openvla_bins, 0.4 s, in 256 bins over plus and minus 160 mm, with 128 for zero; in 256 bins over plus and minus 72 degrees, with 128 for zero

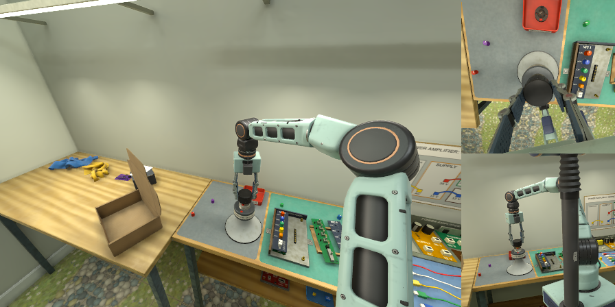R 59 165 700, 0 89 46, 100 -1 1, 57. Camera 673, 0 -88 -47

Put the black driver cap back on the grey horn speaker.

128 143 135 128 128 128 84
